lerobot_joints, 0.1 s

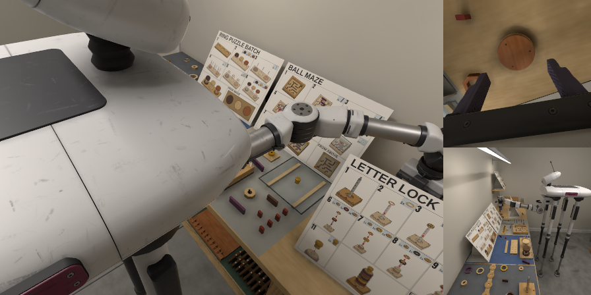R joints 1 98 92 58 82 92 127, 813 -328 82, 0 0 -100, -10 -100 0, 86. Torso joints 613. Base. Camera 60 -345 696, 50 56 -66, 77 -63 4
{"j1.pos": 0.6, "j2.pos": 97.5, "j3.pos": 92.5, "j4.pos": 58.2, "j5.pos": 82.3, "j6.pos": 92.0, "j7.pos": 127.0, "grip.pos": 78, "t1.pos": 612.5, "forward.pos": 0.0, "left.pos": 0.0, "turn_left.pos": 0.0}

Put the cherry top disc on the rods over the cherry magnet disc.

{"j1.pos": 1.4, "j2.pos": 95.4, "j3.pos": 93.7, "j4.pos": 56.3, "j5.pos": 83.4, "j6.pos": 90.2, "j7.pos": 128.2, "grip.pos": 74, "t1.pos": 612.5, "forward.pos": 0.1, "left.pos": 0.0, "turn_left.pos": 0.0}
